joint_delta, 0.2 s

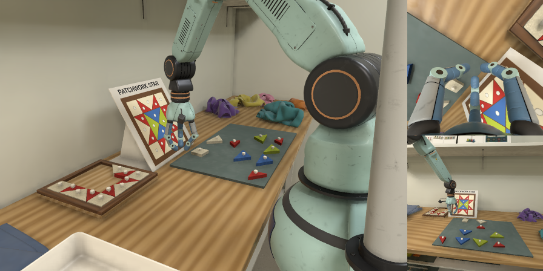R joints 23 36 104 4 36 -30, 449 -197 83, 0 1 -100, 100 5 0, 23, tips 0 -19 146, 17 10 146, -17 9 146. Torso joints 308. Base. Camera -2 550 419, 42 -85 -33, -90 -45 1

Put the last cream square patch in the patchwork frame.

R560525452494524494501t500500500i500500500m500500500
